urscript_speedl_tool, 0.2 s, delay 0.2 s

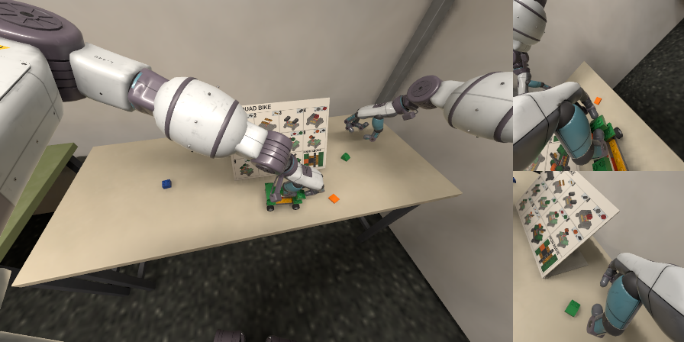R 444 484 597, 1 100 0, -69 1 73, 26, tips 24 26 133, 25 90 135, 9 54 92. L 150 510 314, -1 99 17, -100 0 -7, 13, tips 24 -34 133, 26 -80 136, 9 -55 79. Base. Head 6 51. Camera 608, 0 77 63, 100 0 0

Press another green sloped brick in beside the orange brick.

speedl(in_tool([0.000, 0.000, 0.000, 0.00, 0.00, 0.00]), a=5) # right
rq_move(200) # right
set_thumb([0.000, 0.000, 0.000]) # right
set_index([0.000, 0.000, 0.000]) # right
set_middle([0.000, 0.000, 0.000]) # right
speedl(in_tool([0.000, -0.001, 0.002, 0.00, 0.00, 0.00]), a=5) # left
rq_move(255) # left
set_thumb([0.000, 0.000, 0.000]) # left
set_index([0.000, 0.000, 0.000]) # left
set_middle([0.000, 0.000, 0.000]) # left
set_base([0.000, 0.000, 0.00])
set_head([0.00, 0.00])
